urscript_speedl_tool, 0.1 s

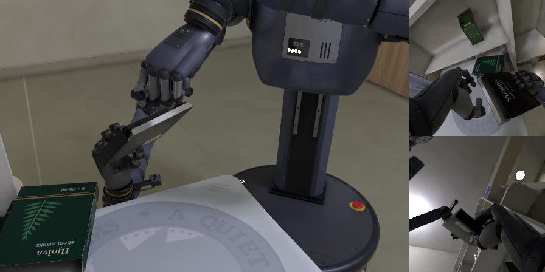R -136 389 662, 50 -66 -57, -45 -75 48, 19, tips 16 28 124, 20 62 126, 5 62 125, -13 60 121, -28 58 109. L -64 279 583, -7 99 8, 72 0 70, 18, tips 17 -24 107, 17 -70 108, 6 -44 74, -10 -40 66, -21 -39 59. Camera 1104, 0 50 87, 100 0 0

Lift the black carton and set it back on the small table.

speedl(in_tool([0.000, 0.000, 0.000, 0.00, 0.00, 0.00]), a=5) # right
rq_move(243) # right
set_thumb([0.000, 0.000, 0.000]) # right
set_index([0.000, 0.000, 0.000]) # right
set_middle([0.000, 0.000, 0.000]) # right
set_ring([0.000, 0.000, 0.000]) # right
set_little([0.000, 0.000, 0.000]) # right
speedl(in_tool([-0.066, 0.004, -0.062, 0.00, 0.00, 0.00]), a=5) # left
rq_move(206) # left
set_thumb([0.000, 0.000, 0.000]) # left
set_index([0.000, 0.000, 0.000]) # left
set_middle([0.000, 0.000, 0.000]) # left
set_ring([0.000, 0.000, 0.000]) # left
set_little([0.000, 0.000, 0.000]) # left
